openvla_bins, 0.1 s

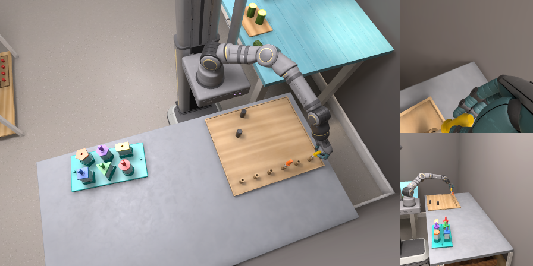R 523 86 1153, -4 41 91, 55 77 -32, 8, tips 13 29 104, 20 49 105, 6 50 105. Base. Camera 1988, 4 -41 -91

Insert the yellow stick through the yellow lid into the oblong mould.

128 126 123 128 128 128 0 128 128 128 128 128 128 128 128 128 128 128 128
